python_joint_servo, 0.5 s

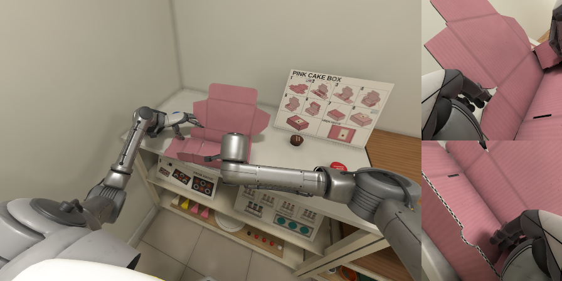R joints 69 15 -82 106 30 -91 79, 559 129 895, 7 -18 -98, 93 37 0, 98, tips 9 -6 134, 25 108 136, 7 108 135, -11 113 131. L joints 16 32 16 98 79 -72 -43, 651 379 907, 35 -39 -85, -62 59 -52, 101, tips 10 5 134, 25 -113 135, 6 -113 135, -12 -113 131. Torso joints 729. Base. Head 25 43. Camera 127 36 1433, 66 30 -69, 42 -91 0
right.servo_j([1.207, 0.265, -1.435, 1.842, 0.516, -1.590, 1.374])
right.gripper.move(0.098)
right.move_thumb(0.009, -0.006, 0.134)
right.move_index(0.025, 0.108, 0.136)
right.move_middle(0.007, 0.108, 0.135)
right.move_ring(-0.011, 0.113, 0.131)
left.servo_j([0.286, 0.562, 0.285, 1.714, 1.386, -1.261, -0.743])
left.gripper.move(0.101)
left.move_thumb(0.010, 0.005, 0.134)
left.move_index(0.025, -0.113, 0.135)
left.move_middle(0.006, -0.113, 0.135)
left.move_ring(-0.012, -0.113, 0.131)
torso.move(0.729)
base.move(0.000, 0.000, 0.000)
head.move(0.428, 0.754)

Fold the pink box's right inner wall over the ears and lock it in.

right.servo_j([1.223, 0.212, -1.435, 1.775, 0.529, -1.649, 1.441])
right.gripper.move(0.048)
right.move_thumb(0.011, 0.030, 0.134)
right.move_index(0.024, 0.087, 0.137)
right.move_middle(0.007, 0.095, 0.135)
right.move_ring(-0.012, 0.100, 0.131)
left.servo_j([0.281, 0.541, 0.294, 1.687, 1.411, -1.247, -0.786])
left.gripper.move(0.102)
left.move_index(0.025, -0.112, 0.135)
left.move_middle(0.007, -0.113, 0.136)
left.move_ring(-0.011, -0.113, 0.131)
head.move(0.426, 0.755)
